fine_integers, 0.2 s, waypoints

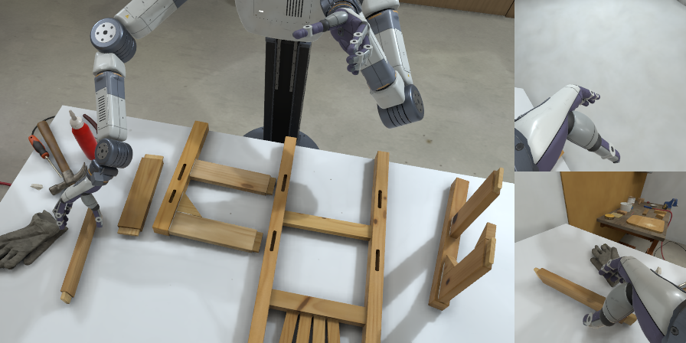R 747 -418 879, 54 10 -84, 27 -96 7, 80, tips 15 -1 124, 21 94 125, 4 94 125, -12 95 121, -27 95 107. L 527 140 1404, 84 -53 15, -50 -84 -21, 96, tips 15 12 123, 21 -106 124, 4 -106 125, -13 -107 122, -28 -104 102. Base. Camera 1133 150 1887, -54 -12 -83, -22 98 0
74706,-41775,87918,-29635,-4414,-8919,8035,1500,-104,12436,2113,9416,12529,441,9446,12526,-1217,9489,12138,-2722,9463,10714,52706,14036,140406,17544,-7171,21639,9600,1502,1196,12309,2112,-10565,12424,396,-10619,12530,-1256,-10690,12154,-2815,-10437,10222,0,0,0

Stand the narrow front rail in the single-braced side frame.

75400,-41618,86927,-29695,-4081,-9095,8082,1492,-105,12433,2123,9465,12551,438,9509,12508,-1227,9530,12116,-2738,9601,10694,52649,14011,140441,17530,-7183,21644,9600,1501,1195,12310,2112,-10563,12425,396,-10616,12531,-1257,-10692,12153,-2815,-10436,10223,3,15,-1
